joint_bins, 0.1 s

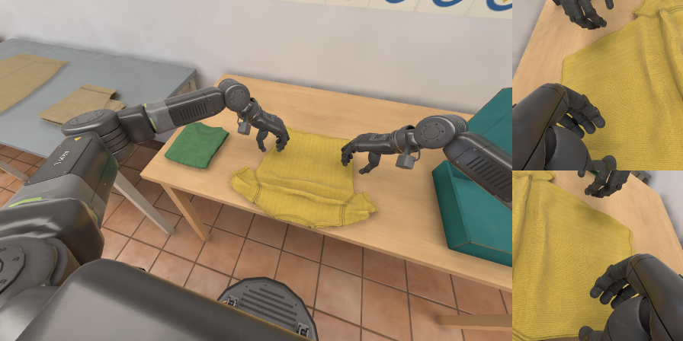R joints 72 41 -74 86 91 -57 -27, 535 -135 78, 0 0 -100, 42 91 0, 36, tips 15 22 124, 21 72 126, 4 72 125, -12 73 122, -28 75 109. L joints 73 41 -76 87 90 -56 -26, 531 126 78, 0 0 -100, -42 91 0, 35, tips 15 -22 124, 21 -72 126, 4 -72 125, -12 -72 121, -28 -74 109. Torso joints 284. Base. Head 18 51. Camera 88 24 566, 56 20 -80, 32 -95 -2

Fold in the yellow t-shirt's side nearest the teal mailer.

128 127 128 126 129 128 127 95 128 128 128 128 128 128 128 128 128 128 128 128 128 128 128 128 127 128 126 129 128 127 94 128 128 128 128 128 128 128 128 128 128 128 128 128 128 128 128 133 129 128 128 128
